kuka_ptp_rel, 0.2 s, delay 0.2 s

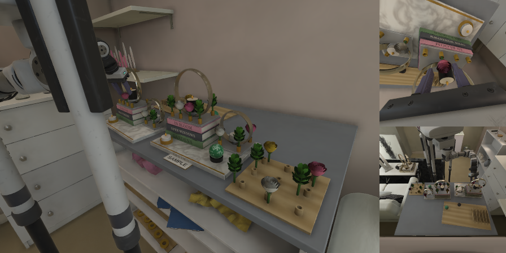R joints -90 82 78 134 104 84 141, 652 141 171, 44 -2 -90, 5 100 0, 46. Torso joints 665. Base. Camera -133 -405 351, 88 26 -39, 25 -96 -7

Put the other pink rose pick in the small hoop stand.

PTP_REL {A1 5.45, A2 4.16, A3 -3.72, A4 3.47, A5 -4.92, A6 4.31, A7 -16.78}
GRIP(57.3)
